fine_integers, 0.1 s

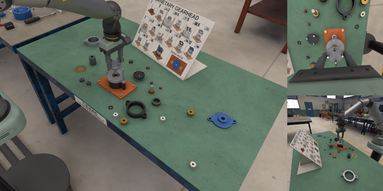R 518 -230 956, 0 0 -100, -100 0 0, 57. Base. Camera 13 -798 1509, 55 44 -71, 64 -77 3
51848,-23028,95593,-22202,22226,-16,5716,0,0,0

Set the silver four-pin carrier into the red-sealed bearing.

51848,-23028,95243,-22200,22226,-16,4332,0,14,0
